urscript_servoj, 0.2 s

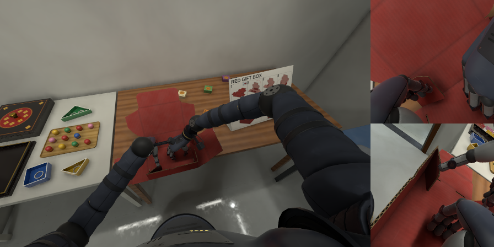R joints 79 18 -129 76 -40 30 107, 455 -33 799, -10 -6 -99, -11 99 -5, 40, tips 15 19 124, 21 74 125, 4 74 124, -12 75 122, -28 77 109. L joints 15 16 -40 108 0 -87 49, 464 85 848, -12 -3 -99, -99 -11 12, 96, tips 22 21 120, 22 -104 125, 4 -106 125, -13 -107 122, -28 -104 102. Torso joints 782. Base. Head -9 52. Camera 120 -14 1487, 62 -9 -78, -15 -99 0
servoj([1.3756, 0.3092, -2.2511, 1.3190, -0.6973, 0.5202, 1.8590]) # right
rq_move(149) # right
set_thumb([0.015, 0.019, 0.124]) # right
set_index([0.021, 0.074, 0.125]) # right
set_middle([0.004, 0.074, 0.124]) # right
set_ring([-0.012, 0.075, 0.122]) # right
set_little([-0.028, 0.077, 0.109]) # right
servoj([0.2586, 0.2804, -0.7028, 1.8775, 0.0052, -1.5245, 0.8504]) # left
rq_move(0) # left
set_thumb([0.022, 0.021, 0.120]) # left
set_index([0.022, -0.104, 0.125]) # left
set_middle([0.004, -0.106, 0.125]) # left
set_ring([-0.013, -0.107, 0.122]) # left
set_little([-0.028, -0.104, 0.102]) # left
set_torso([0.782])
set_base([0.000, 0.000, 0.0000])
set_head([-0.1497, 0.9013])

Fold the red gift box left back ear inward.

servoj([1.3572, 0.2847, -2.2568, 1.2747, -0.6944, 0.5400, 1.8619]) # right
rq_move(120) # right
set_thumb([0.015, 0.019, 0.125]) # right
set_middle([0.002, 0.096, 0.129]) # right
set_ring([-0.013, 0.075, 0.122]) # right
servoj([0.2444, 0.2796, -0.7324, 1.8378, -0.0612, -1.4513, 0.8675]) # left
set_thumb([0.013, 0.009, 0.124]) # left
set_index([0.023, -0.106, 0.124]) # left
set_torso([0.780])
set_base([0.000, 0.000, 0.0003])
set_head([-0.1470, 0.9014])
